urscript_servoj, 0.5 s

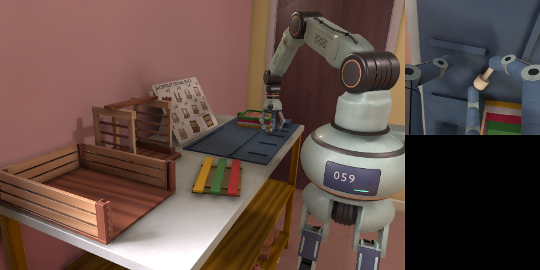R joints 139 65 76 4 52 -31, -438 -373 833, 12 10 -99, -35 -93 -14, 52, tips 0 -35 147, 29 17 146, -29 18 146. Torso joints 318. Base. Camera 1037 -12 1253, -85 -43 -30, -46 89 2
servoj([2.4200, 1.1355, 1.3195, 0.0681, 0.9054, -0.5357])
rq_move(162)
set_thumb([0.000, -0.035, 0.147])
set_index([0.029, 0.017, 0.146])
set_middle([-0.029, 0.018, 0.146])
set_torso([0.318])
set_base([0.000, 0.000, 0.0000])

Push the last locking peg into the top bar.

servoj([2.4207, 1.1184, 1.3259, 0.0672, 0.9154, -0.5357])
rq_move(148)
set_thumb([0.000, -0.038, 0.147])
set_index([0.033, 0.020, 0.146])
set_middle([-0.033, 0.019, 0.146])
